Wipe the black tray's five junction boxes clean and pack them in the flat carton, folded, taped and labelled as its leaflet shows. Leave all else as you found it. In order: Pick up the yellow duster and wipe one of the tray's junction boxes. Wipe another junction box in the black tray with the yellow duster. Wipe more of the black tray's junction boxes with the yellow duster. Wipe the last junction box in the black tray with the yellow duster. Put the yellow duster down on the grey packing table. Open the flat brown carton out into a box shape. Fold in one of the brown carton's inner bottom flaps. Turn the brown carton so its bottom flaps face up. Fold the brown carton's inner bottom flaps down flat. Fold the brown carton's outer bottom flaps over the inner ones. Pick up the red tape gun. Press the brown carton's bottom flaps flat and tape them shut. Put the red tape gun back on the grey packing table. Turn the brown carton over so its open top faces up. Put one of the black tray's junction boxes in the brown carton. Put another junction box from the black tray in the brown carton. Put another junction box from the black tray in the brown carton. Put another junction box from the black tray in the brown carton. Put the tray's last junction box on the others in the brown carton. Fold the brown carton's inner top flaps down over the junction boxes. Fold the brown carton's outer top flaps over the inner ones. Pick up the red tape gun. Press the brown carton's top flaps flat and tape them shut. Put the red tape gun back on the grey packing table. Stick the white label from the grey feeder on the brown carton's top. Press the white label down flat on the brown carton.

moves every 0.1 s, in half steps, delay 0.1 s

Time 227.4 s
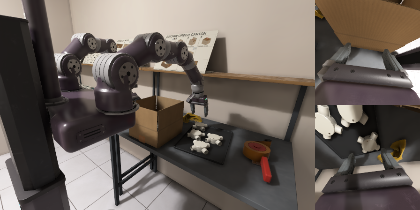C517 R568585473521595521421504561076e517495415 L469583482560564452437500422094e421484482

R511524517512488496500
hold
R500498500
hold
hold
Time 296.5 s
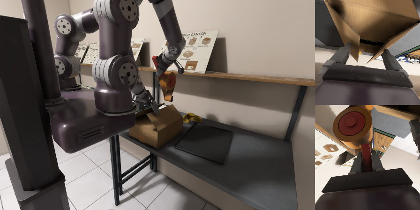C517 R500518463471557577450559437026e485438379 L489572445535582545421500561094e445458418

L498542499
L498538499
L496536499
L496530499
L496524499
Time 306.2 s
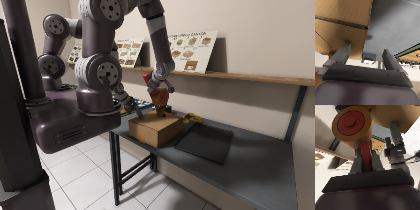C517 R489540452471558576449558436027e483447384 L465585464537582545421502562094e431470434

R531506503 L529508503 B490511500
R533506502 L531508503 B490511500
R531506503 L531508503 B490511500
R533506504 L533508504 B489512500
R535506503 L533508504 B489512500
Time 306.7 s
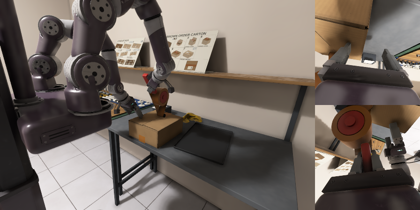C517 R489540452471558576449557436026e480448384 L465585464536582545421501562094e427471433

R535506503 L533508504 B489512500
R537506504495502502500 L535508505 B489513500
R535506503 L535508505 B489513500
R535506505 L535508505 B488513500
R537506504 L536508505 B488513500
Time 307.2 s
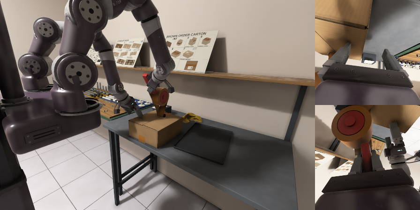C517 R489540452471558576449557436026e475450384 L465585464536582544421501562094e422472432

R537506504 L535508505 B488513500
R537506504 L535508505 B489513500
R537506504 L535508505 B489513500
R535506503 L535508505 B488513500
R535506505 L534508507 B488513500
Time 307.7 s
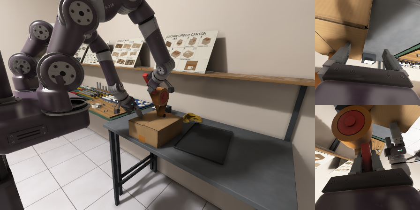C517 R489540452471558576449557436026e471453384 L465585464536582544422501562094e417474431

R535506505 L534508507 B489513500
R535506503 L532508506 B489512500
R535506503 L532508506 B489512500
R533508504 L532508506 B489512500
R531508503 L530508505 B490512500
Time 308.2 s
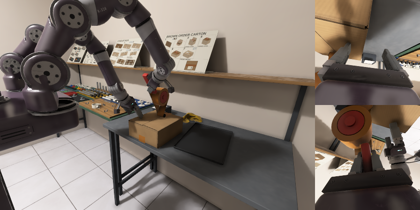C517 R489540452471558576449557436026e467456384 L465585464536582544422501562094e412476431

R531506503 L530508505 B490511500
R531506503 L528508506 B490510500
R529508503 L528508506 B490510500
R527508502 L526508506 B491510500
R526506504 L526508506 B492510500
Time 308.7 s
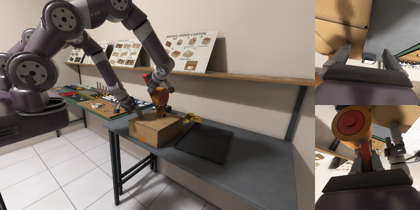C517 R489540452471558576449558436026e463459383 L465585464536582544422501562094e408479430

R525506503 L524508505 B492509500
R522508504 L521508506 B492508500
R522508504 L519508505 B493508500
R521508502 L518508505 B494508500
R518508503 L518508505 B494507500
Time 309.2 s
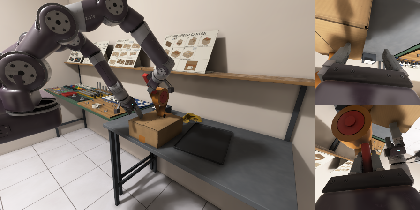C517 R489540452471558576449557436026e460462383 L465585464536582544422501562094e404482430

R516508504 L515508506 B494506500
R514506503 L513508505 B495505500
R513506501 L509508504 B496504500
R510506502 L509508505 B497504500
R508508501 L507508505 B497504500
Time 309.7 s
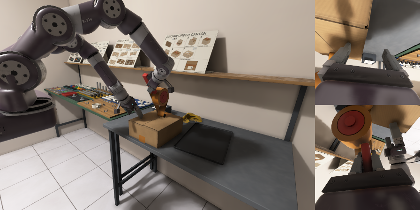C517 R489540452471558576449557436026e458464383 L465585464536582544422501562094e401484429

R506508502 L505508504
R504506501 L502508505 B498501500
B499501500
hold
L499508504
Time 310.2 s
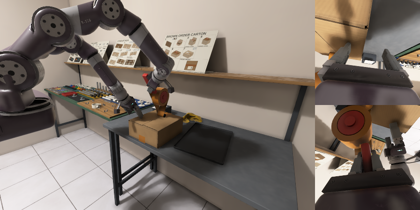C517 R489540452471558576449558436026e457465383 L465585464536582544422501562094e400484429

hold
hold
R502504501501498503500 L499504502500500500500
R503510497 L499506502
R486514482504500501500 L499508502
